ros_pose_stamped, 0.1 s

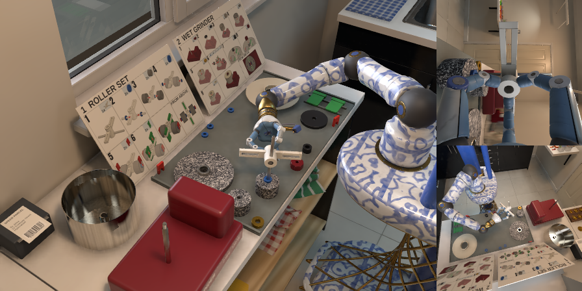R 387 227 992, -51 86 2, 43 23 87, 29, tips 0 -23 132, 20 10 132, -20 10 132. Base. Camera -33 1182 1961, 39 -63 -67, -84 -54 1
pose: {position: {x: 0.3868, y: 0.2272, z: 0.9918}, orientation: {x: 0.008, y: -0.698, z: -0.621, w: 0.356}}
gripper: {position: 0.0290}
thumb: {thumb_x: 0.0000, thumb_y: -0.0231, thumb_z: 0.1323}
index: {index_x: 0.0197, index_y: 0.0102, index_z: 0.1323}
middle: {middle_x: -0.0197, middle_y: 0.0100, middle_z: 0.1325}
base: {forward: 0.0000, left: 0.0000, turn_left: 0.000}

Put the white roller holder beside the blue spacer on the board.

pose: {position: {x: 0.3868, y: 0.2272, z: 0.9906}, orientation: {x: 0.009, y: -0.697, z: -0.623, w: 0.355}}
gripper: {position: 0.0141}
thumb: {thumb_x: 0.0000, thumb_y: -0.0051, thumb_z: 0.1194}
index: {index_x: -0.0007, index_y: -0.0051, index_z: 0.1142}
middle: {middle_x: -0.0034, middle_y: -0.0017, middle_z: 0.1213}
base: {forward: -0.0002, left: 0.0001, turn_left: 0.000}
